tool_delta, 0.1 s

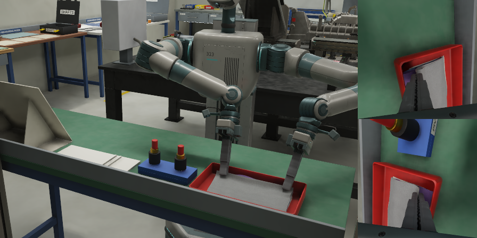R 158 607 1174, -11 86 -50, 38 51 77, 3. L 345 607 1081, -33 86 -39, -39 -50 -77, 2. Base. Camera 645, 1 34 94, 100 -1 0

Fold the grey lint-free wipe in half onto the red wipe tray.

R500500500499500500513 L500500501500500500514 B500500500
